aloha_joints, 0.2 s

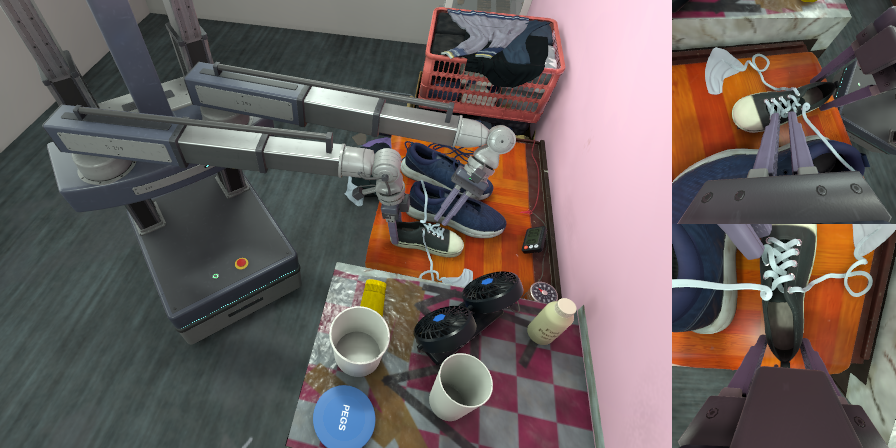R joints -49 177 155 -1 -78 5, 569 415 33, 15 15 -98, 69 -72 0, 49. L joints 41 172 168 32 -110 91, 621 517 76, 7 -61 -79, -82 -49 30, 12. Torso joints 356. Camera 1034 -58 912, -52 31 -80, 53 85 -1
[0.723, 0.172, 0.168, 0.562, -1.926, 1.582, 0.15, -0.849, 0.177, 0.155, -0.015, -1.361, 0.088, 0.61, 0.356]

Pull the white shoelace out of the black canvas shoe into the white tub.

[0.730, 0.172, 0.169, 0.583, -1.934, 1.574, 0.15, -0.847, 0.177, 0.155, -0.016, -1.362, 0.088, 0.52, 0.356]
